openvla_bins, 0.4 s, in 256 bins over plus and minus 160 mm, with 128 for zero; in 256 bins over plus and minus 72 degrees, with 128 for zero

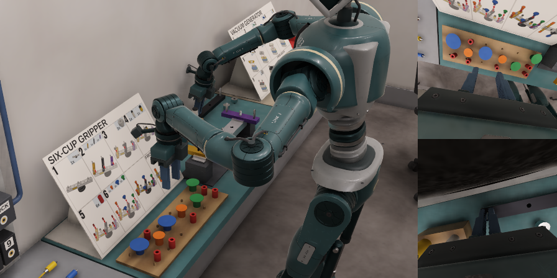R -41 -103 2149, -18 79 58, 47 -45 76, 7. L -98 105 1518, 1 86 50, 45 -45 77, 40. Base. Camera 1027, 0 -86 -50

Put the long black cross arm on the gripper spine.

128 88 81 127 131 130 1 128 128 128 128 128 128 92 128 128 128
